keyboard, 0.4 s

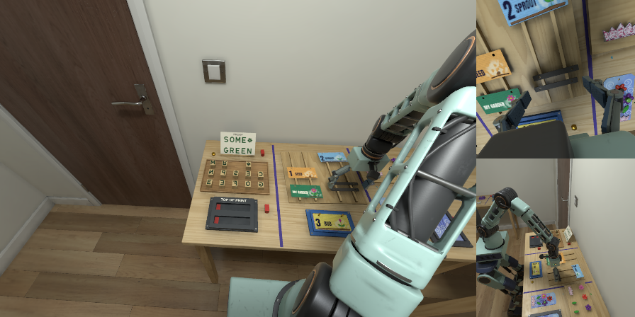R 423 637 436, -1 100 0, 100 1 -2, 122. Base. Camera 682, 0 74 67, 100 0 0

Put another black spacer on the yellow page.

> f10
